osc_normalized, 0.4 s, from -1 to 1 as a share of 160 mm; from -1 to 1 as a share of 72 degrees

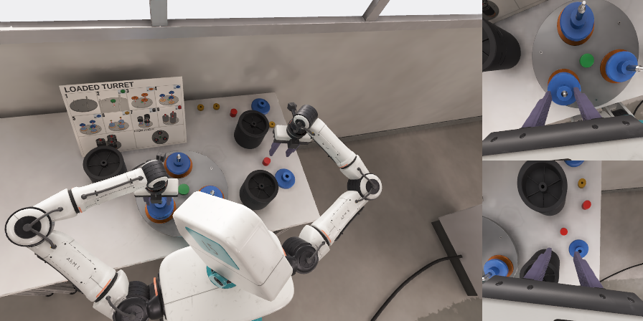R 435 -352 191, 0 0 -100, -25 -97 0, 57. L 357 130 142, 0 0 -100, -21 -98 0, 57. Base. Camera 32 146 1196, 35 -30 -89, -28 -94 20

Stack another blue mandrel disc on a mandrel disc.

[-0.184, -0.256, -0.421, 0.000, 0.000, 0.020, 0.02, 0.158, 0.413, 0.287, 0.000, 0.000, 0.000, 0.11, 0.000, 0.000, 0.000]
